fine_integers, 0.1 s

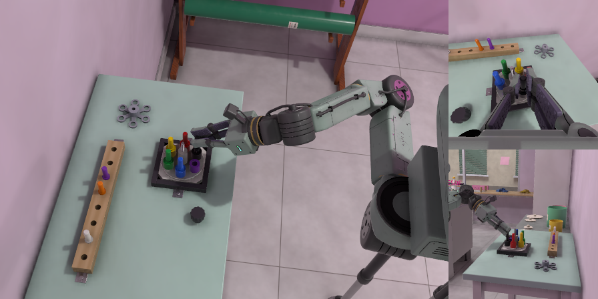R 668 -142 101, 82 -9 -56, -11 -99 1, 11. Base. Camera 558 535 1054, 4 -57 -82, -98 -17 7
66832,-14183,10134,27246,-1425,14418,1062,0,0,0

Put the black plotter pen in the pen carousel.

66832,-14183,9034,27255,-1433,14415,778,-13,-9,-2
